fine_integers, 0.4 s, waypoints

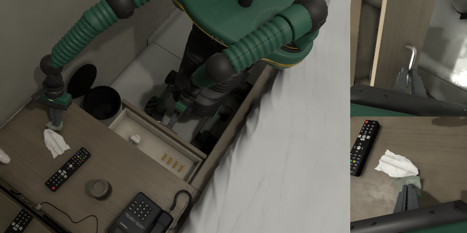R 708 -359 150, 43 17 -89, 36 -93 0, 2. L 413 -2 40, 72 1 -69, -69 -1 -72, 10. Base. Camera 832 142 1192, -38 -12 -92, -56 82 13
70792,-35911,15008,-29162,-5478,-7188,158,41332,-173,3999,-17619,17309,-7409,977,0,0,0

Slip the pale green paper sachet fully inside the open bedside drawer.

68334,-35503,22111,-29174,-5470,-7142,194,41369,-211,3965,-17607,17326,-7394,0,1,-2,0
